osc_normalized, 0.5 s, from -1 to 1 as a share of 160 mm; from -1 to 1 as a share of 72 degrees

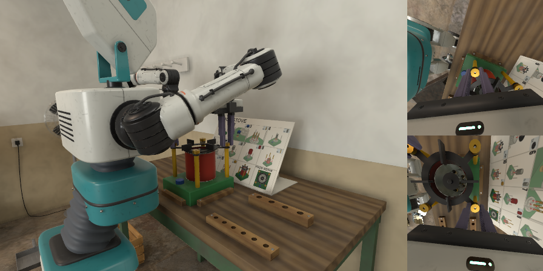R 468 -46 196, 0 0 -100, 99 -16 0, 26. L 320 105 194, 0 0 -100, 87 49 0, 24. Base. Camera -178 -694 398, 62 76 -18, 77 -64 -3

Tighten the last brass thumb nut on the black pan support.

[0.000, 0.000, 0.000, 0.001, 0.000, -0.831, 1.00, 0.003, 0.003, -0.001, 0.000, 0.000, -0.829, 1.00, 0.000, 0.000, 0.000]
